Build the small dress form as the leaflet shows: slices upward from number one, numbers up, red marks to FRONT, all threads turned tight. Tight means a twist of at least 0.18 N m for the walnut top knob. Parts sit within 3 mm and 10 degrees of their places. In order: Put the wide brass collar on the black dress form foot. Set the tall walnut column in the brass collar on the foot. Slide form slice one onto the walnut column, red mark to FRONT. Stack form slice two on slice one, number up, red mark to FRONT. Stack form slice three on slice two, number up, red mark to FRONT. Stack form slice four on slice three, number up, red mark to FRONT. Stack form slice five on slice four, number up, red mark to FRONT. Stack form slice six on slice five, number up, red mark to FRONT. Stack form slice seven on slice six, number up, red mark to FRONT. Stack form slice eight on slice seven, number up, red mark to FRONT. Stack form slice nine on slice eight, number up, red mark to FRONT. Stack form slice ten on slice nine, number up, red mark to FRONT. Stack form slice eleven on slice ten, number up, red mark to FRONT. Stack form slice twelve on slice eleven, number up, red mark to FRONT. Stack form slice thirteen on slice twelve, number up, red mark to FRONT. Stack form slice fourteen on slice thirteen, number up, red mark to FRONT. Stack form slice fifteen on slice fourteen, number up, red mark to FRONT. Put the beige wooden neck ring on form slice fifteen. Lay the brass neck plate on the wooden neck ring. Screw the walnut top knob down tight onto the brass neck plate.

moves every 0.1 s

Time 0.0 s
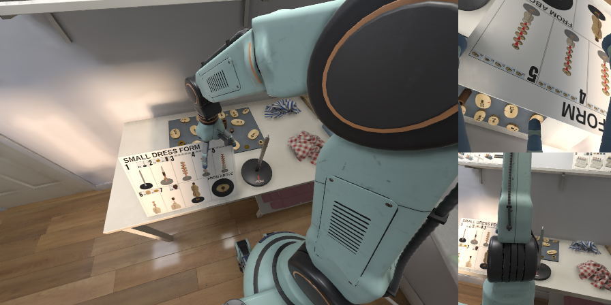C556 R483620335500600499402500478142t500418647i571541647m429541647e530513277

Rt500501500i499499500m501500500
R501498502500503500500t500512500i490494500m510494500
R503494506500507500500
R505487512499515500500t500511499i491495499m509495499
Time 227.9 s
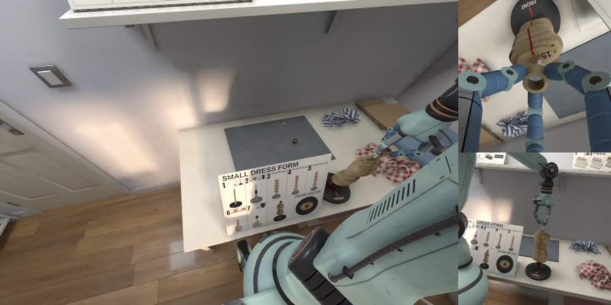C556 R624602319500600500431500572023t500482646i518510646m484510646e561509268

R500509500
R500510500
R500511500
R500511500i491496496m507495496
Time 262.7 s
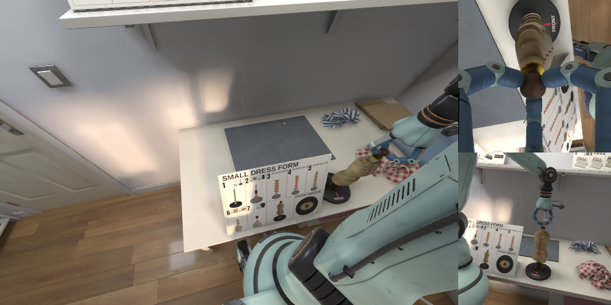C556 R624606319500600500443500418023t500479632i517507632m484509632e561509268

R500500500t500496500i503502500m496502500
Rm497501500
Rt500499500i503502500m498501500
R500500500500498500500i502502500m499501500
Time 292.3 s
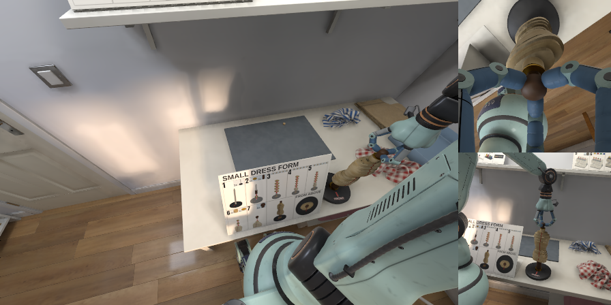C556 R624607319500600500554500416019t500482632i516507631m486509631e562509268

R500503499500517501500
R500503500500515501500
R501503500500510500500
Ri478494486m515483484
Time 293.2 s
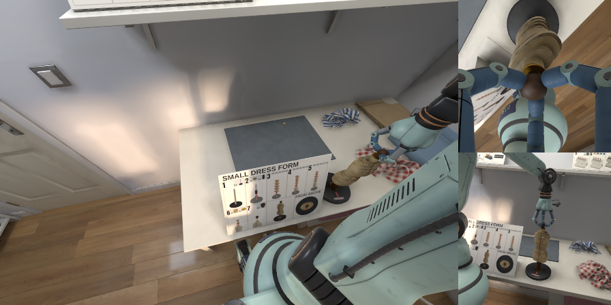C556 R624607319502600501539500408019t500482632i517507631m486510632e562509268

hold
R500500500500500500500
Ri478495486m515482483
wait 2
Rt500511493i483496490m512487488
Rt500503498i495499498m504495497
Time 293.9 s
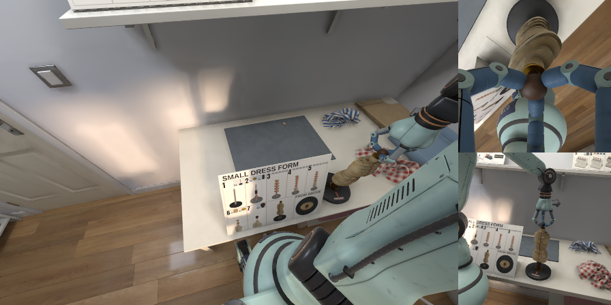C556 R624607319502600501539500408019t500482632i517507631m486510632e561509268

Rt500499500i501500500m499500500
Rt500497500i503502500m497502500
Rt500495500i504503500m494503500
Rt500491501i507506500m491503500
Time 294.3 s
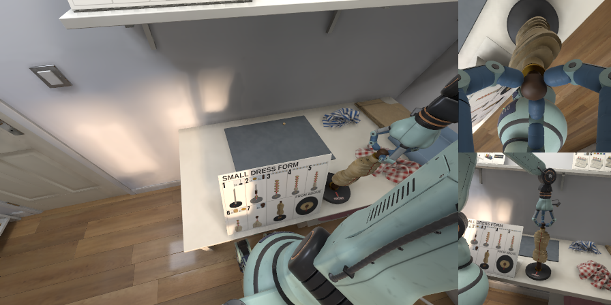C556 R624607319502600501539500408028t500477632i520509632m483512632e561509268

Rt500493501i505505501m492502501
Rt500497500i503504501m495501501
Ri500502501
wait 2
R500498500500500501500
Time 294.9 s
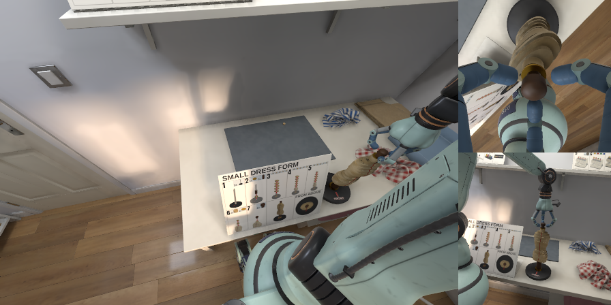C556 R624607319502600501539500408038t500473632i524514633m477514633e561509268

R500494499
R498488496500501501500
R493484492t500495501i506503502m494503502
R485482484t500491508i514508513m486508513
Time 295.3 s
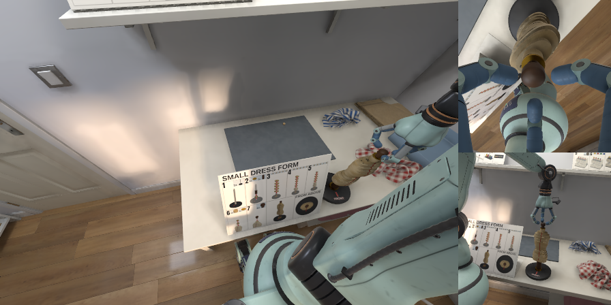C556 R623603317500600501538501407040t500472633i524514633m476514633e559508266

R478483475t500483514i514508513m486508513
R471486467i510506510m490506510
R469490464
R470492466
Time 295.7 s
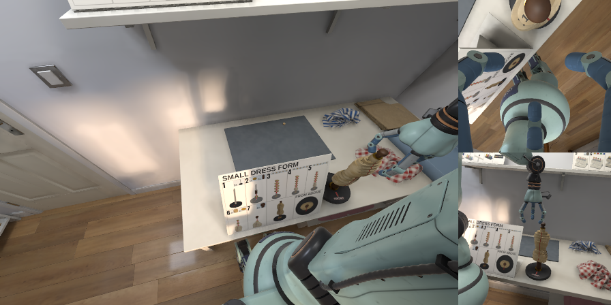C556 R612596305501600501538501407073t500456647i539522646m461523646e545506254

R474494471
R484496482
R494499493
hold
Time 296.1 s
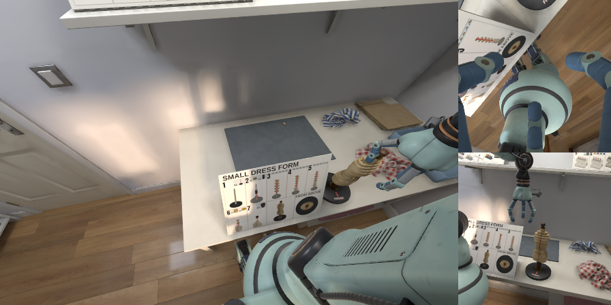C556 R604594296501600501538501407074t500455647i539522647m461523646e536506247

hold
hold
hold
hold
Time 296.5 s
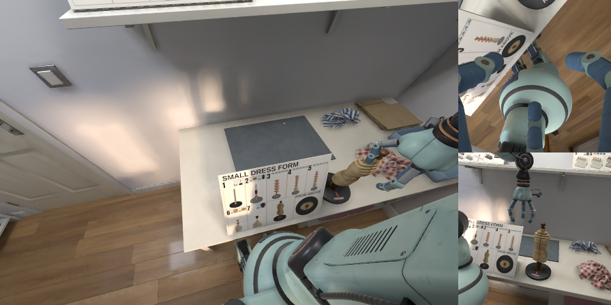C556 R604595296500600501538501407074t500455647i539522647m461523646e536506247

hold
hold
hold
hold
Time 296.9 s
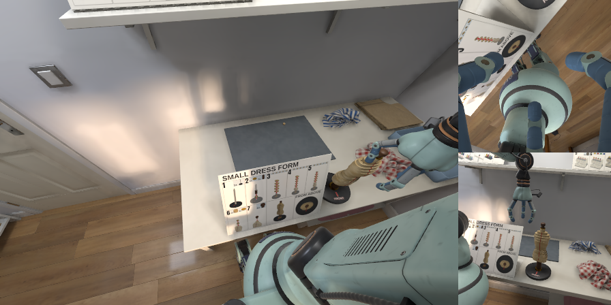C556 R604595296500600501538501407074t500455647i539522647m461523646e536506247

done
